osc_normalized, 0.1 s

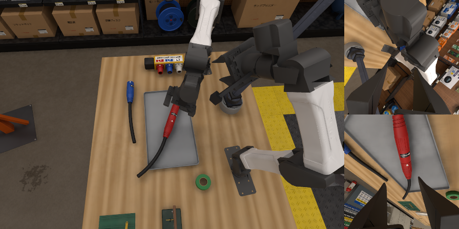R 269 27 979, 39 16 -91, -85 44 -29, 67. L 160 82 1228, 14 -73 -67, 34 -60 72, 56. Camera 378 457 1700, -10 -47 -87, -98 19 1

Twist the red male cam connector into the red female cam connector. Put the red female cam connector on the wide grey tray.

[-0.007, -0.013, 0.017, -0.004, 0.003, 0.000, -0.79, 0.000, 0.000, 0.000, 0.000, 0.000, 0.000, -0.50]
